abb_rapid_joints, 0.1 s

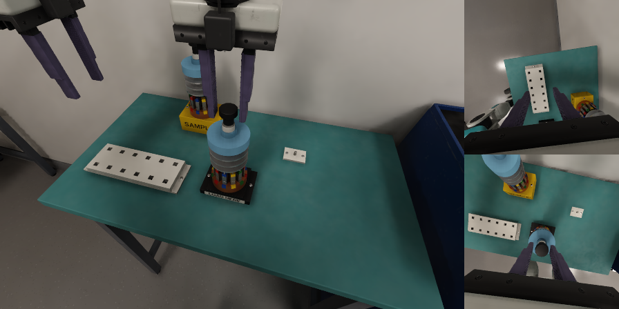R joints 123 1 -106 72 126 -88 73, 454 38 229, 0 1 -100, -14 -99 -1, 43. L joints 114 47 -97 74 103 -104 -74, 524 340 228, 0 0 -100, 98 -19 0, 60. Torso joints 346. Base. Head 5 49. Camera 148 6 462, 66 5 -75, 8 -100 0
T_ROB_R: MoveAbsJ [123.1,1.3,-105.6,71.9,125.8,-87.8,73.1], vmax, fine, tool0;
T_ROB_R: g_MoveTo 43.2;
T_ROB_L: MoveAbsJ [113.6,47.2,-97.0,73.9,102.6,-104.3,-73.9], vmax, fine, tool0;
T_ROB_L: g_MoveTo 59.8;
Set_torso [345.8];
Set_base [0.0,0.0,0.0];
Set_head [4.6,48.6];

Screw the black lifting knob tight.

T_ROB_R: MoveAbsJ [120.4,1.6,-101.7,71.6,121.8,-90.5,45.6], vmax, fine, tool0;
T_ROB_L: MoveAbsJ [113.6,47.3,-97.1,74.0,102.6,-104.3,-73.9], vmax, fine, tool0;
